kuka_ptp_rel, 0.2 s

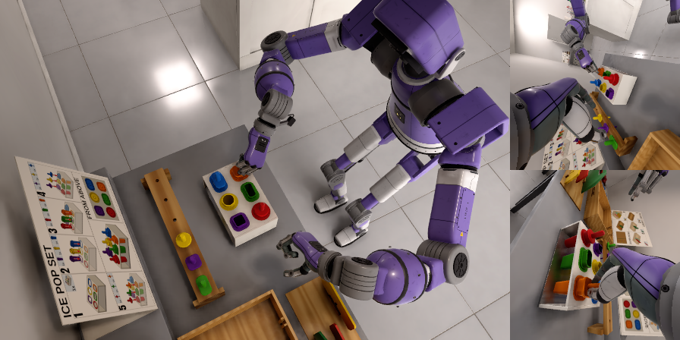R joints 72 38 -52 120 33 -69 -10, 541 -74 122, 52 -22 -83, 45 89 4, 2, tips 16 36 124, 16 60 125, 7 45 63, -11 43 56. L joints 81 50 -25 88 97 -84 -92, 581 248 242, 60 -15 -79, 24 97 0, 32, tips 15 -14 124, 15 -80 126, 7 -43 74, -10 -40 66. Torso joints 425. Base. Camera 788 426 1234, -23 -38 -90, -89 45 3

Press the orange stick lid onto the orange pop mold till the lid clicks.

R: GRIP(0.0)
R: SET_thumb({thumb_x -2.7, thumb_y -7.4, thumb_z 2.3})
R: SET_index({index_x -2.2, index_y 8.3, index_z 2.5})
L: GRIP(24.1)
L: SET_thumb({thumb_x -0.1, thumb_y -4.9, thumb_z 0.0})
L: SET_index({index_x 0.0, index_y 9.3, index_z 0.0})
